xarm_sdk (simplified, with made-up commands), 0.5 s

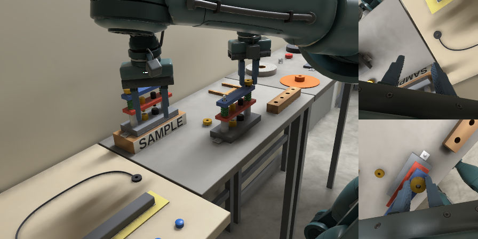R 377 -53 132, 0 0 -100, -68 -73 0, 26. L 430 289 152, 0 0 -100, 71 71 0, 51. Base. Camera -59 717 456, 61 -65 -45, -75 -66 -7
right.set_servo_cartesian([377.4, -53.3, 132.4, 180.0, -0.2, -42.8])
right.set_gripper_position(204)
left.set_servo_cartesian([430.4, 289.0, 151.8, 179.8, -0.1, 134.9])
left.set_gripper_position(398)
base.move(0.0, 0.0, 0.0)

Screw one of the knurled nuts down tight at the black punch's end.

right.set_servo_cartesian([376.5, -53.3, 132.4, 180.0, -0.2, -77.9])
right.set_gripper_position(0)
left.set_servo_cartesian([430.5, 288.9, 151.7, 179.8, -0.2, 134.9])
base.move(0.0, -0.1, 0.0)
